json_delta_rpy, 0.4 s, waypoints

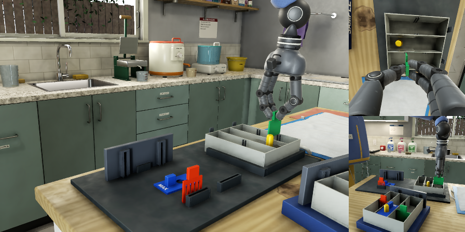R 990 -11 140, -2 8 -100, -31 95 8, 2, tips 0 -12 176, 15 12 178, -15 13 178. Camera 414 -683 333, 35 90 -25, 93 -36 2

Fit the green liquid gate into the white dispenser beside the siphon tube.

{"arm": {"position": {"x": -0.1, "y": -0.3, "z": -10.3}, "grip": 0.00, "thumb": {"thumb_x": 0.0, "thumb_y": 19.2, "thumb_z": -9.6}, "index": {"index_x": 0.0, "index_y": -15.9, "index_z": -6.8}, "middle": {"middle_x": 0.0, "middle_y": -14.9, "middle_z": -6.6}}}
